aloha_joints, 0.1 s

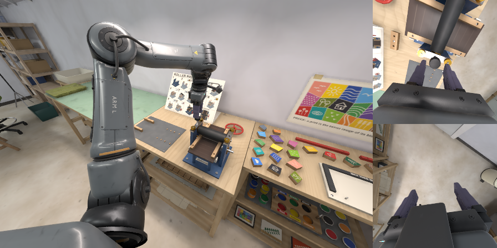R joints -18 139 35 110 -79 45 138, 420 -330 260, 0 0 -100, 0 -100 0, 94. L joints 7 142 -27 94 -70 50 -121, 296 633 260, 0 0 -100, -48 -88 0, 44. Torso joints 557. Base. Head 83 36. Camera 171 87 602, 10 80 -59, 99 -12 0
[0.116, 2.484, -0.463, 1.642, -1.214, 0.879, -2.112, 0.47, -0.315, 2.420, 0.613, 1.916, -1.372, 0.787, 2.403, 1.00, 0.557, 0.000, 0.000, 0.000, 1.449, 0.636]

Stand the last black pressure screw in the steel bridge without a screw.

[0.117, 2.483, -0.463, 1.644, -1.214, 0.879, -2.110, 0.47, -0.315, 2.420, 0.612, 1.915, -1.372, 0.787, 2.402, 1.00, 0.557, 0.000, 0.000, -0.022, 1.448, 0.637]
